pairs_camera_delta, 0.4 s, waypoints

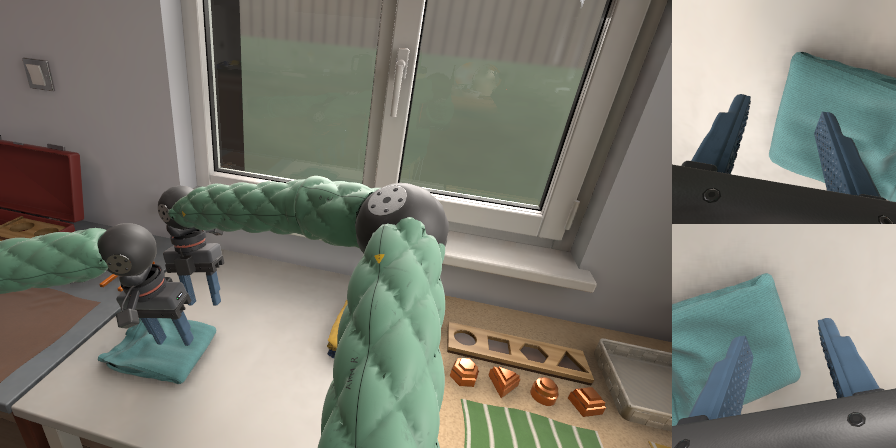R -289 163 891, 12 95 30, 97 -4 -24, 50. L -312 217 784, 16 84 52, -97 4 24, 50. Base. Camera 686, 7 -89 -46

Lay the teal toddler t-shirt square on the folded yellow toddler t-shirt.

R: position x=-5 y=+72 z=+38 rotation rx=+2.9 ry=-7.0 rz=+14.0 | L: position x=-4 y=+71 z=+37 rotation rx=+3.1 ry=-7.0 rz=+14.0 | base forward=+0 left=+0 turn_left=+0.1
